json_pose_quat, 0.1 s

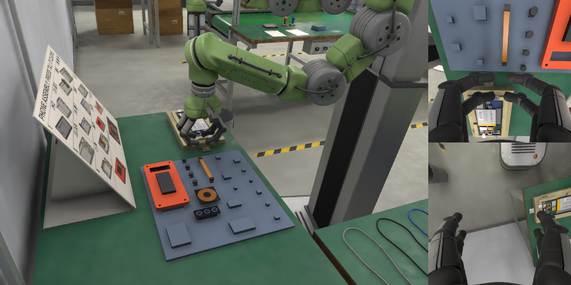R 472 -241 213, 0 0 -100, 0 100 0, 126, tips 18 -74 147, 18 74 147, -18 74 147, -18 -74 147. L 484 186 49, 1 -4 -100, 97 23 0, 17, tips 18 18 131, 18 -15 131, -18 -15 131, -18 15 131. Camera 558 938 537, -12 -83 -54, -99 12 5
{"right": {"position": [0.472, -0.241, 0.213], "rotation": [0.001, 0.000, -1.000, -0.001], "gripper": 0.126, "thumb": [0.018, -0.074, 0.147], "index": [0.018, 0.074, 0.147], "middle": [-0.018, 0.074, 0.147], "ring": [-0.018, -0.074, 0.147]}, "left": {"position": [0.484, 0.186, 0.049], "rotation": [0.018, 0.619, 0.785, -0.014], "gripper": 0.017, "thumb": [0.018, 0.018, 0.131], "index": [0.018, -0.015, 0.131], "middle": [-0.018, -0.015, 0.131], "ring": [-0.018, 0.015, 0.131]}}

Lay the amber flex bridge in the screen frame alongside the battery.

{"left": {"position": [0.479, 0.237, 0.042], "rotation": [0.020, 0.619, 0.785, -0.016], "gripper": 0.014, "thumb": [0.018, 0.016, 0.131], "index": [0.018, -0.014, 0.131], "middle": [-0.018, -0.013, 0.131], "ring": [-0.018, 0.013, 0.131]}}
